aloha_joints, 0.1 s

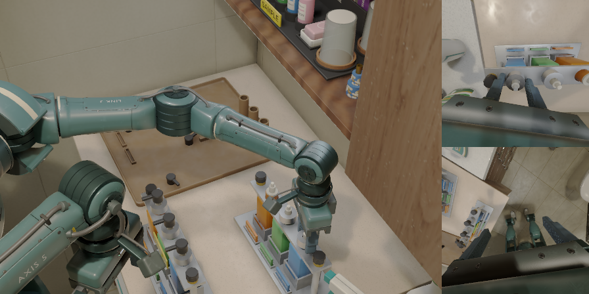R joints 119 15 -92 87 118 -97 74, 416 -9 353, 0 0 -100, 0 -100 0, 110. L joints 83 38 -79 51 81 -92 -135, 603 358 142, 0 0 -100, -54 84 0, 43. Torso joints 464. Base. Camera 750 -380 1063, -30 67 -67, 92 39 -2
[1.452, 0.659, -1.375, 0.891, 1.420, -1.605, -2.348, 0.39, 2.081, 0.260, -1.605, 1.526, 2.061, -1.686, 1.287, 1.00, 0.464, 0.000, 0.000, 0.000]

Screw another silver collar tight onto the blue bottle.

[1.449, 0.659, -1.368, 0.892, 1.414, -1.607, -1.868, 0.39, 2.081, 0.260, -1.606, 1.527, 2.061, -1.686, 1.287, 1.00, 0.464, 0.000, 0.000, 0.000]
